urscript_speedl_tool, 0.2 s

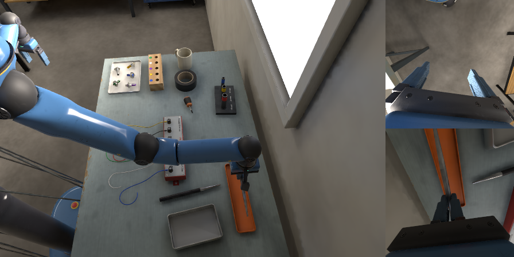R 163 881 378, 4 100 5, -100 4 -7, 11. L -817 854 1002, 0 100 0, -97 0 24, 94. Base. Camera 976, -2 83 56, 100 2 0

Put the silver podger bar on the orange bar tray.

speedl(in_tool([0.047, 0.004, 0.117, -0.13, 0.39, -0.14]), a=5) # right
rq_move(255) # right
speedl(in_tool([0.000, 0.000, 0.000, 0.00, 0.00, 0.00]), a=5) # left
rq_move(0) # left
set_base([0.000, 0.000, 0.00])
